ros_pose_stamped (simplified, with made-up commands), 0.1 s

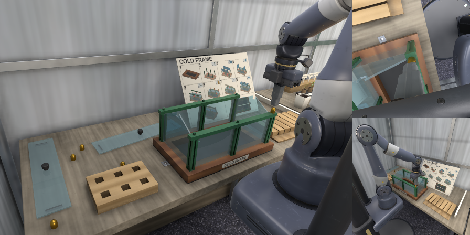R 298 -136 195, 0 0 -100, -100 1 0, 0. Base. Camera -154 569 504, 74 -49 -46, -53 -85 6
pose: {position: {x: 0.2977, y: -0.1358, z: 0.1954}, orientation: {x: 0.705, y: -0.709, z: -0.001, w: 0.000}}
gripper: {position: 0.0000}
base: {forward: 0.0000, left: 0.0000, turn_left: 0.000}

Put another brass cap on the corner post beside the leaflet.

pose: {position: {x: 0.3205, y: -0.1230, z: 0.2143}, orientation: {x: 0.705, y: -0.709, z: 0.000, w: 0.001}}
base: {forward: 0.0000, left: 0.0001, turn_left: 0.000}
